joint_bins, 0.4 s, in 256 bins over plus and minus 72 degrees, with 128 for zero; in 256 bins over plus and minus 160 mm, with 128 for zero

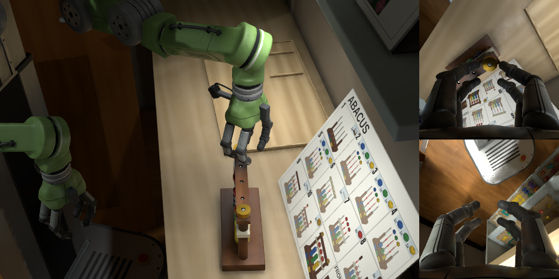R joints -8 -67 32 129 141 116 86, 169 -186 42, 0 0 -100, 46 89 0, 30, tips 18 -23 146, 18 23 147, -18 23 147, -18 -23 147. L joints -24 2 85 18 48 -132 -37, 517 -1 178, 0 0 -100, 34 94 0, 33, tips 19 24 147, 18 -24 147, -18 -24 147, -18 25 146. Torso joints 704. Base. Camera 721 -855 982, -24 71 -66, 96 29 -4

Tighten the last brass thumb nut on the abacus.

128 127 130 127 128 128 128 61 128 128 128 128 128 128 128 128 128 128 128 128 129 128 126 130 129 126 148 66 128 128 128 128 128 128 128 128 128 128 128 128 127 128 128 128
